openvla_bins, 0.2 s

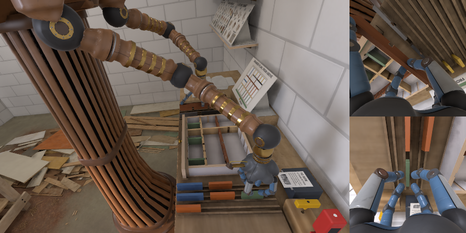R 331 294 722, 12 81 57, 73 -46 50, 35, tips 0 -27 179, 27 0 178, 0 27 179, -27 0 178. L 196 -93 1219, 14 81 56, 5 -57 82, 5, tips 0 11 177, 145 0 158, 0 -14 178, -145 0 158. Base. Camera 793, -13 -82 -56

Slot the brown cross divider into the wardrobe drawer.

130 134 131 128 128 128 45 128 128 128 128 128 128 128 128 128 128 128 128 131 149 96 128 128 128 0 128 128 128 128 128 128 128 128 128 128 128 128 128 128 128
